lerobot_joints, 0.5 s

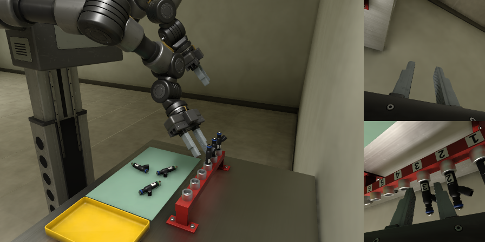R joints 89 -12 -125 78 -69 -40 -160, 629 -19 104, 72 -16 -68, 23 97 0, 31. L joints 122 5 -136 133 -71 -20 -126, 496 235 247, 52 33 -79, -43 90 9, 31. Torso joints 842. Camera 933 -579 438, -52 78 -36, 83 56 2
{"right_j1.pos": 88.7, "right_j2.pos": -11.7, "right_j3.pos": -125.4, "right_j4.pos": 78.1, "right_j5.pos": -69.3, "right_j6.pos": -39.8, "right_j7.pos": -160.4, "right_grip.pos": 28, "left_j1.pos": 122.2, "left_j2.pos": 5.4, "left_j3.pos": -135.8, "left_j4.pos": 133.0, "left_j5.pos": -71.5, "left_j6.pos": -19.9, "left_j7.pos": -126.3, "left_grip.pos": 29, "t1.pos": 842.3}

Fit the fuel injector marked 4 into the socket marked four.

{"right_j1.pos": 90.9, "right_j2.pos": -4.9, "right_j3.pos": -117.7, "right_j4.pos": 85.5, "right_j5.pos": -70.7, "right_j6.pos": -33.1, "right_j7.pos": -149.6, "right_grip.pos": 28, "left_j1.pos": 122.0, "left_j2.pos": 5.3, "left_j3.pos": -135.8, "left_j4.pos": 133.0, "left_j5.pos": -71.5, "left_j6.pos": -20.1, "left_j7.pos": -126.2, "left_grip.pos": 29, "t1.pos": 843.0}
